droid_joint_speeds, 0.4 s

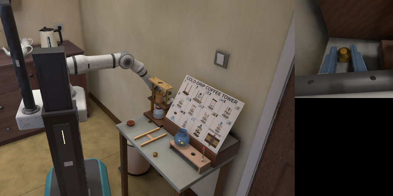R joints 79 84 60 -87 54 -42, 16 -738 19, -74 -45 -50, -52 86 0, 24. Torso joints 537. Base. Camera -1246 -140 929, 83 -25 -49, -27 -96 3

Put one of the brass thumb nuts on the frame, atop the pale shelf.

[0.00, -0.05, 0.05, 0.00, 0.00, 0.00, 0.86, 0.000, 0.000, 0.000, 0.000]
